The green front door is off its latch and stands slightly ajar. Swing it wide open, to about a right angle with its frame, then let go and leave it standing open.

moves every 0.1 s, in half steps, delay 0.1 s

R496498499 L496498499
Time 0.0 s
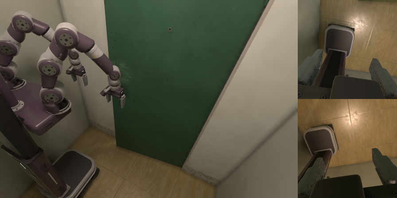C541 R467677434500600500591500458094e422568420 L394680488501600500590499457094e348574469

hold
Re492508498 Le500498500
hold
Re487516496 Le500498500
Re483520495 Le502498501
Re483520495 Le502498501
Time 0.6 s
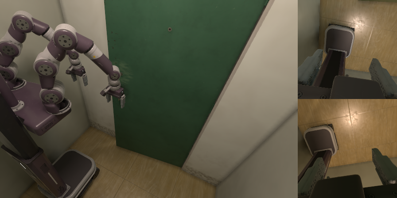C541 R467677434500600500591500458094e421570420 L394680488501600500590499457094e348574469

R499500504501500498464e487518496 L494500500e504500501
R503520526505500489500e498514508 L474506509499494504500e496502507
R506542554508500479500e507512521 L452512522496486507500e489502516
R505558576514500473500 L433516533495482509500e483500524
R506562591519500470500 L421520538495478509500e481500530
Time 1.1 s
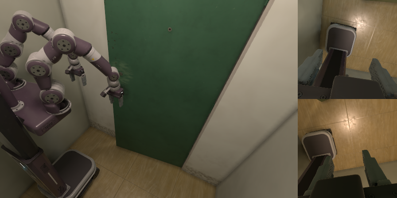C541 R468682439507600502590495458058e419575421 L390682490498600499592501461094e347574471

R501564598524500467500 L412520538495476511500
R500562596526500466500 L412518533493474510500
R494552586529498471500 L422516528495474509500
R490540580529498477500 L431514524496478507500
R486534579531496480500 L434512521496478507500
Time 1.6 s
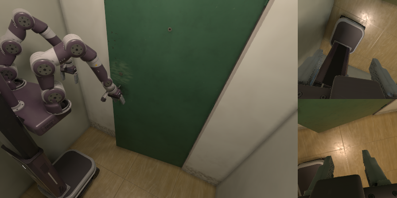C541 R470699463533592522587479455058e423585432 L368687500491599491598507483094e341574479

R483536581537490479500 L427514523496474507500
R477534587545484481500 L422514526496472507500
R471530587549482487500 L423514524496472505500
R467522580550482491500 L428512519497472503500
R463514571552482494500 L433510516497474503500
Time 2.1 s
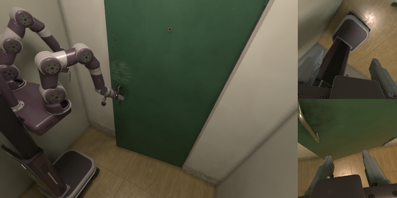C541 R465709486543572554588481456058e427600442 L349691506489598484599512506094e334575488

R461510564553482496500 L437508516499474502500
R461506556552482500500 L442508515499474502500
R462500547549484501500 L447508512499476502500
R474498526533490501500 L467506507499486502500
R490498507
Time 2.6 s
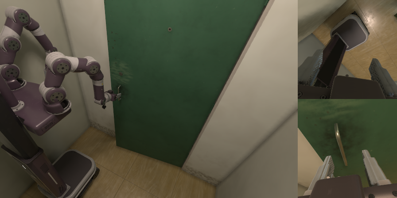C541 R456712502534539586593498464058e432621448 L333694511493598480595513529094e325576494

L498498499
hold
L499498498
hold
R496496499
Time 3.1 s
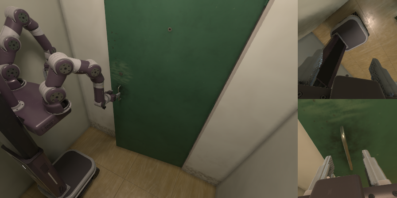C541 R455712503532534588594500466058e432624448 L332694511492598480594514531094e324576494

hold
hold
hold
R506522524
R514546552
R516550561
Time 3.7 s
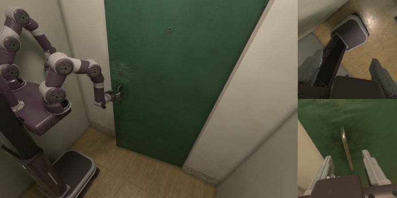C541 R455713505532534589594500466058e432625449 L332694511492598480594514531094e324576494

R515538556
R513524543
R510512530
R504504514
hold
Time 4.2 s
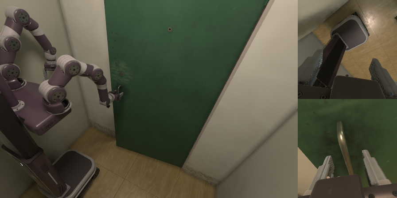C541 R460722519532534589594500466058e432636457 L332694511492598480594514531094e324576494

R498498499
hold
R498498499500500500460
R499498498500500500460
R499498498500500500460
